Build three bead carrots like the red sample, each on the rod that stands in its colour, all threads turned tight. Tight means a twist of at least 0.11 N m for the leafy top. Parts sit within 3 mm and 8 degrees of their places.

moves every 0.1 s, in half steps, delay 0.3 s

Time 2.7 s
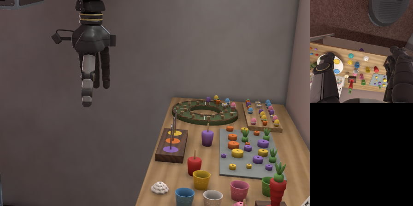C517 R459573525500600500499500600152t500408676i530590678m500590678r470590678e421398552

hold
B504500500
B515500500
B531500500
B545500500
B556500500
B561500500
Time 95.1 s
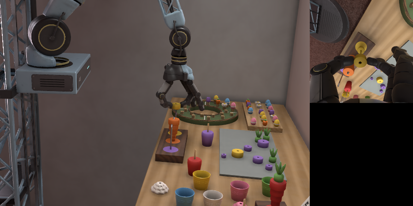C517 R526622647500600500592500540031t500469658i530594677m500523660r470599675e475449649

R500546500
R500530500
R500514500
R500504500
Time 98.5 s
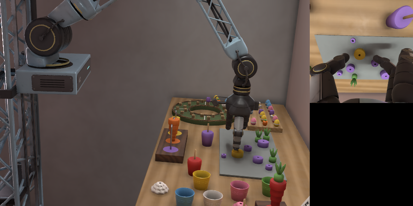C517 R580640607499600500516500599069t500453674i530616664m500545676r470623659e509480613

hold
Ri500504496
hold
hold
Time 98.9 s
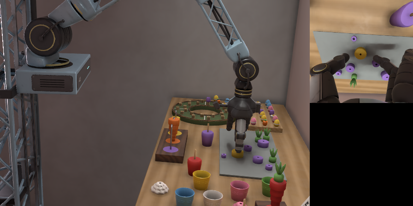C517 R581641606500600500514500599069t500453674i530621660m500545676r470623659e510481612

R500512497t500503495i500504496m500496495r500502498
R499524496t500505493m500495493
R499538496t500505492m500495492
R500544497t500504493m500496493
R500540497t500503495m500496493
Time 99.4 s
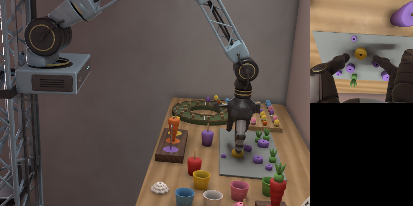C517 R581642606500600499514501599067t500453673i530621660m500544675r470623659e510481612

R499532499501500499500t500502496m500496493
R500520500t500501497m500496495
R500512500t500501497m500496498
Rt500502497m500496500
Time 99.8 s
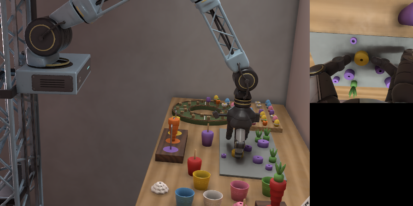C517 R581651606500600500514500599052t500461663i530620661m500536664r470622659e514487611

Rt500503498m500495500
Rt500504499m500495500
Rm500495500
Rt500503500m500495500
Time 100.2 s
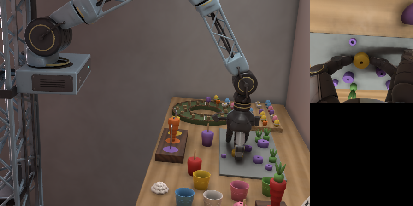C517 R581653606500600500514500599045t500463658i530620661m500531660r470622659e515489611

Rt500499501i500504496m500497499r500502498
Rt500501500i500501499m500495497r500499501
Rt500503499i500497503m500493496r500495504
Ri500494505r500492507
Rt500504498i500493505r500491507
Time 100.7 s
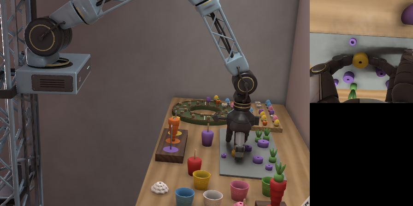C517 R581653606500600500514500599039t500465658i530620661m500528661r470622659e515489610

Ri500493505m500494498r500492506
R499496501t500504498i500495504r500493505
R497492500i500493504
R494480503499504501500t500506498i500495503m500492498
